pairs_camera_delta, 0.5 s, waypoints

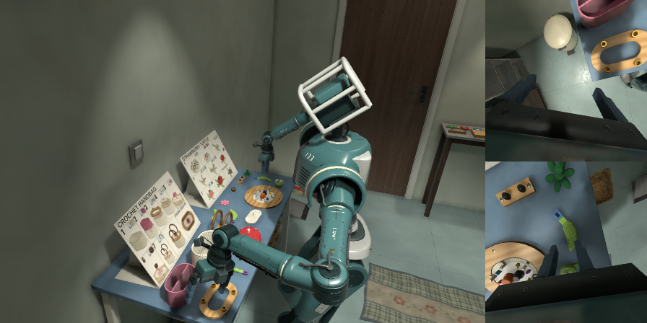R 131 49 1992, -4 86 50, 49 -42 76, 32. L -111 397 1026, -31 89 33, 76 2 65, 110. Base. Camera 1003, 2 -90 -45

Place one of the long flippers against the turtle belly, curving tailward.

R: position x=+2 y=+3 z=+22 rotation rx=-2.4 ry=-3.9 rz=-3.8 | L: position x=+0 y=+0 z=+0 | base forward=+0 left=+0 turn_left=+0.0
